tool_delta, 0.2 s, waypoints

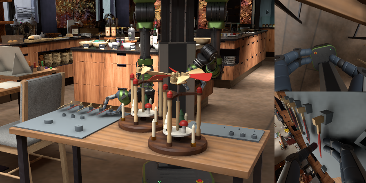R -170 507 1926, -81 58 -8, 58 79 -20, 14, tips 0 -16 145, 12 15 147, -12 15 146. L 309 430 2022, -9 99 -14, -96 -4 29, 40, tips 0 29 129, 12 -28 131, -12 -28 130. Base. Camera 539, 0 21 98, 100 1 0

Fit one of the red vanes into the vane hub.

R500500500500500500491t500503500i500495500m500496500 L500500500500500500501t500500500i500500500m500500500 B500500500
